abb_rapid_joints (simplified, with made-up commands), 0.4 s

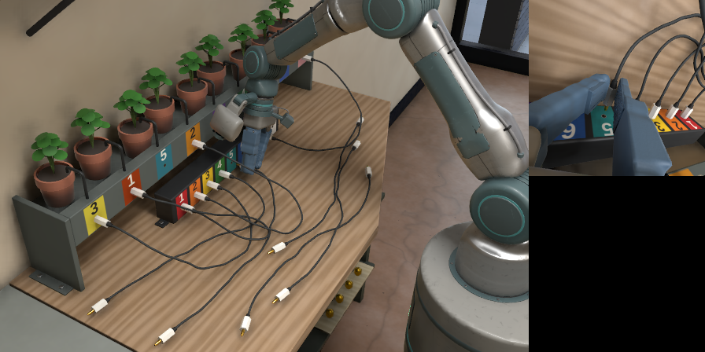R joints 11 37 93 22 55 -24, 610 -38 35, 0 31 -95, 2 95 31, 12. Torso joints 60. Base. Camera -8 1009 886, 39 -71 -58, -87 -49 1
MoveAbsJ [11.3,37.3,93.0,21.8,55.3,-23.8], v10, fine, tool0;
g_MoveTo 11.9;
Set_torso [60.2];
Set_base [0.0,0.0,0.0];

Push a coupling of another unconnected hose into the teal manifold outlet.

MoveAbsJ [11.1,38.3,91.0,21.6,56.2,-23.1], v20, fine, tool0;
g_MoveTo 0.0;
Set_base [0.1,0.0,0.0];
